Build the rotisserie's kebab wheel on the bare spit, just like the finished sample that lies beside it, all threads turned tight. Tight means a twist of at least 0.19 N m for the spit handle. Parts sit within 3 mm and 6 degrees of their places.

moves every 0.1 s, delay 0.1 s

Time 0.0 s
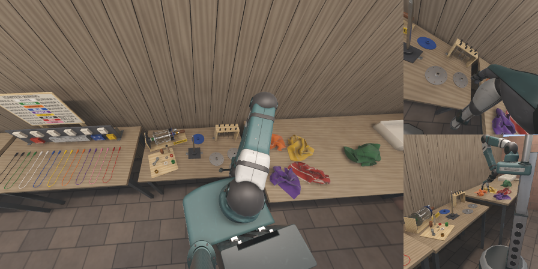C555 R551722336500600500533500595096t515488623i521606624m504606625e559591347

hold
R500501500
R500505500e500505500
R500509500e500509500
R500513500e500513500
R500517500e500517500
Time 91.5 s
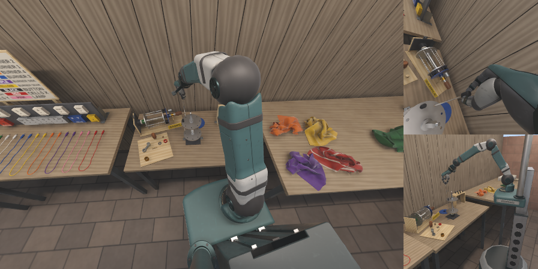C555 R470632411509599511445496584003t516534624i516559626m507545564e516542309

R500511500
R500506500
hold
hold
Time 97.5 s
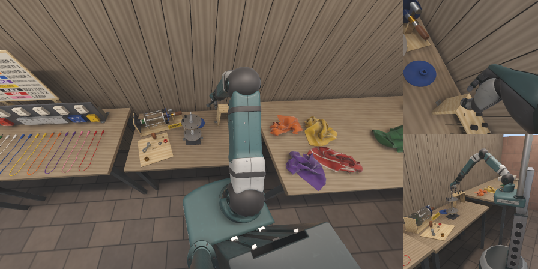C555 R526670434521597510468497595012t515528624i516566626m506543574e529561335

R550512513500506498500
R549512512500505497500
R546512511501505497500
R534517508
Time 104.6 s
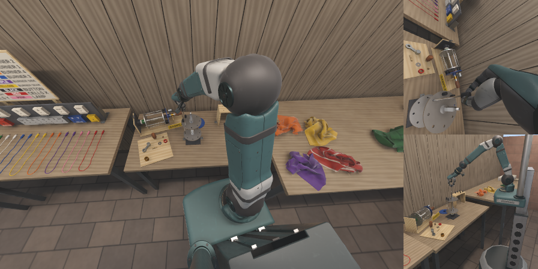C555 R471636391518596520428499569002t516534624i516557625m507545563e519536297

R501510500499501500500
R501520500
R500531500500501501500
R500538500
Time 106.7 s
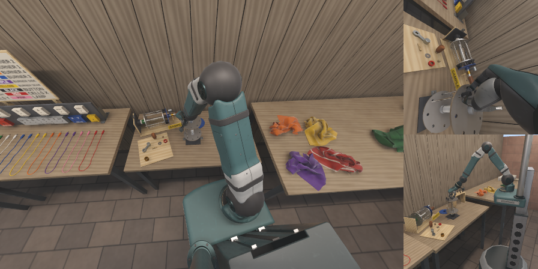C555 R471670391518596520428499570001t516535624i516558626m507545563e509548316

R501495499
R500492500
R500491501
R500494500
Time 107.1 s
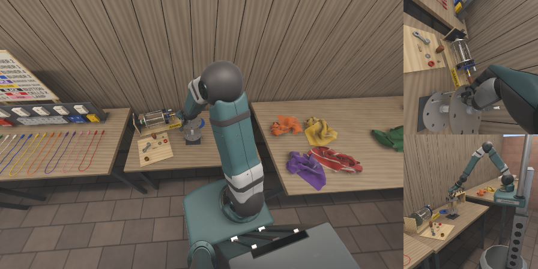C555 R471668391518596519428499570002t516535624i516558626m507545563e510547315

hold
hold
R501501500501501501500
R501502500502502503500
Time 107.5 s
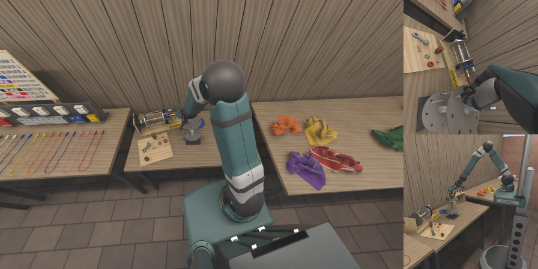C555 R471666391518596519428499570002t516535624i516558626m507545563e510546314

R501505500501502503500
R501507500501502502500
R501508500
R500509500500500500500
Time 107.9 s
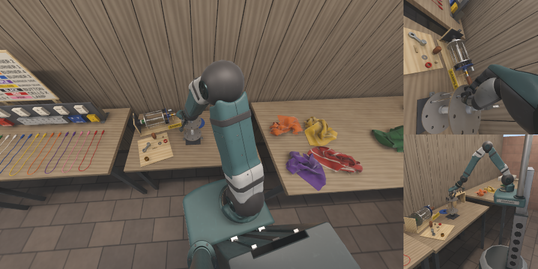C555 R472668391515597521430495572002t516535624i516558626m507545563e510547315

hold
hold
hold
R501505499
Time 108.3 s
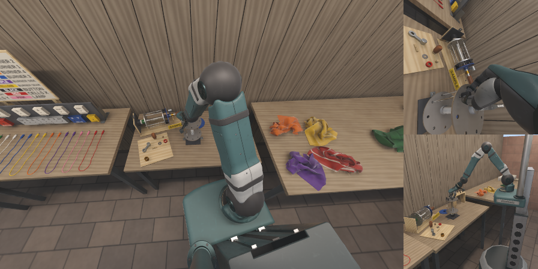C555 R472670391515597521430495572002t516535624i516558626m507545563e509548317

R501509499t501509497i502489496
R500507500t500503499i500496499
R500502500t500499500i500501500
Rt500497500i499504500
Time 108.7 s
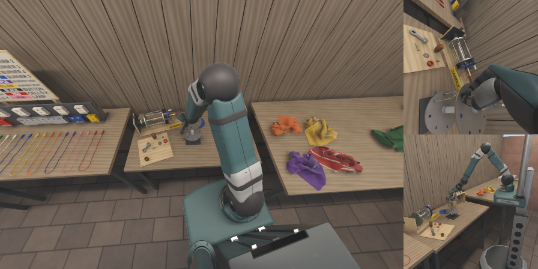C555 R472673391515597521430495572002t516534624i516558626m507545563e509549318

Rt500495500i500505500
Rt500493500i500507499m500499505
Rt500497500i500504499m500499504
Rm500499508
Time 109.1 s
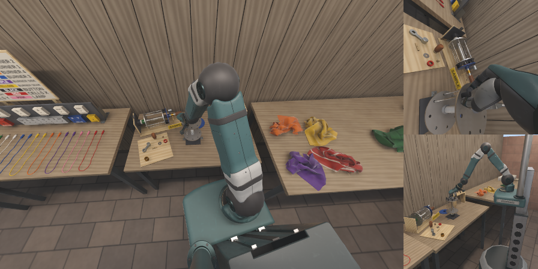C555 R472673391515597521430495572010t516529624i516564626m507544564e508549318

hold
Rm500501504
Rm500500502
Rm500500502
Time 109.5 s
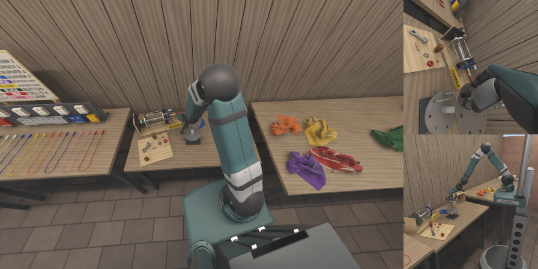C555 R472673391515597521430495572011t516528624i516566625m507544571e508549318

hold
R500498500m500500502
R501488499
R504477497500501500500t500499500
R516474489499505502500
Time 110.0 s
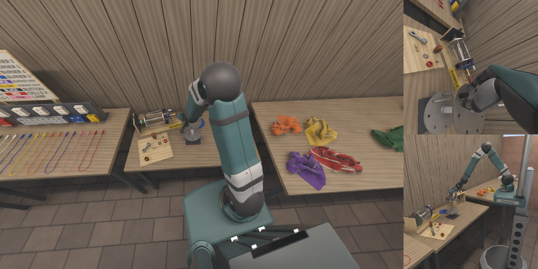C555 R472669390515597521431495572011t516528624i516566625m507543574e509548316

R529478483498509504500
R540485486497513505500
R547493495497516505500
R548498508497518505500
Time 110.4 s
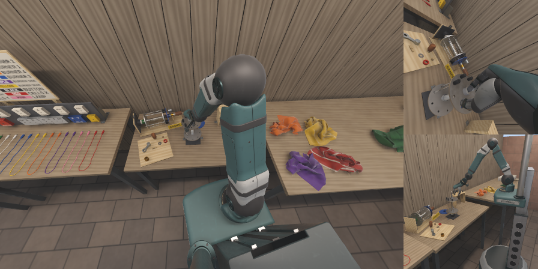C555 R485661385512598516443493582012t515527624i516566625m507543574e517540307

R547501518497518505500
R545503526498518505500
R544505532499518505500
R543505537499517505500
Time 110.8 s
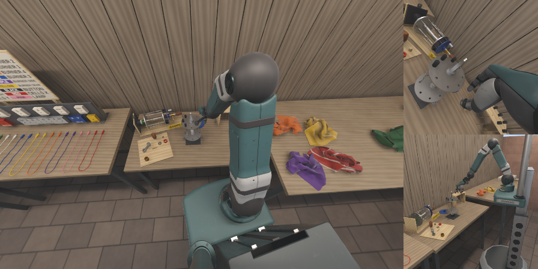C555 R504662393507599510468493595012t515527624i516566625m507543574e523540309

R542506540499517505500
R541506542499516506500
R540507543499516506500
R538507543500515506500
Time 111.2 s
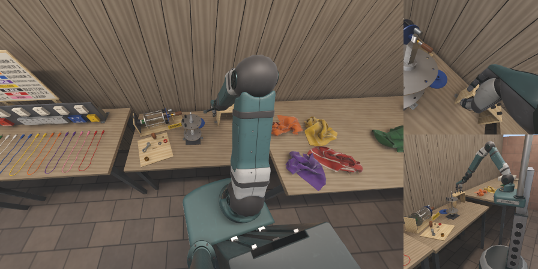C555 R521664410500600507493493600012t515527624i516566625m507543574e529546319

R537508544500514506500
R536509545500513506500
R535511545501513506500
R534513544501513506500
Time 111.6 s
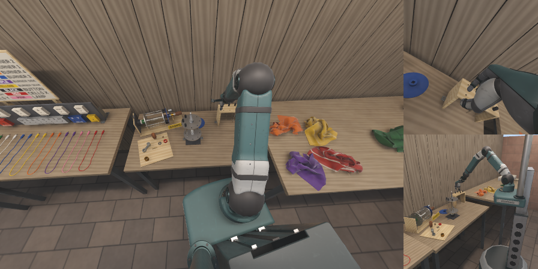C555 R535668429492600506515495599012t515527624i516566625m507543574e535555331

R534514543501512506500
R534517541501512505500
R532520538502511505500
R524524528502508504500
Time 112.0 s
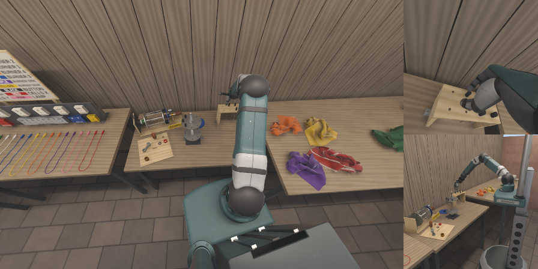C555 R549674447485598509533497594012t515527624i516566625m507543574e541570342

R515526517501505502500
R507523508
R503518503501501500500
R501510500
